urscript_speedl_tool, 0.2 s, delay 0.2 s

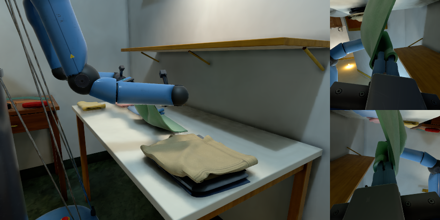R -51 174 948, -44 16 88, -83 29 -47, 3. L -165 174 1146, 62 16 -77, 77 -29 56, 6. Base. Camera 350, 0 25 97, 100 0 0

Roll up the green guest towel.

speedl(in_tool([0.006, -0.005, 0.004, -0.01, 0.00, 0.69]), a=5) # right
rq_move(254) # right
speedl(in_tool([0.007, 0.004, 0.003, 0.00, 0.05, -0.67]), a=5) # left
rq_move(235) # left
set_base([0.000, 0.000, 0.00])
